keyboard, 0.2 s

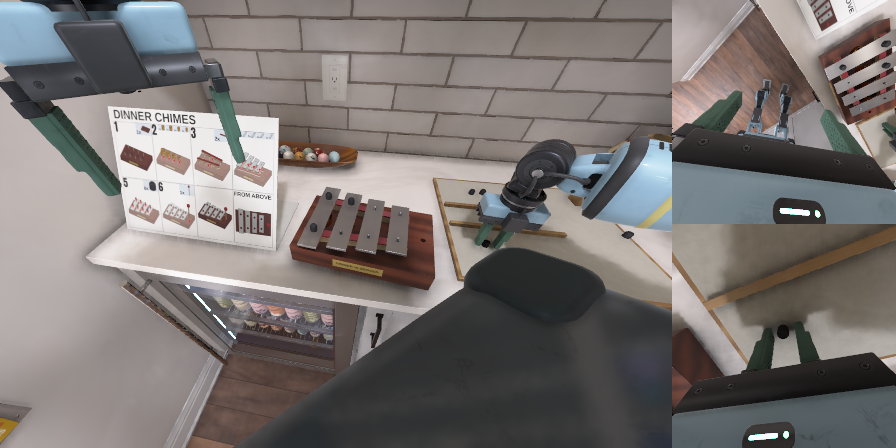R 368 412 354, 0 100 0, 97 0 -26, 30. L -167 121 212, 0 100 0, 86 0 51, 110. Base. Camera 440, 0 71 71, 100 0 0

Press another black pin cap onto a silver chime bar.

R> x19
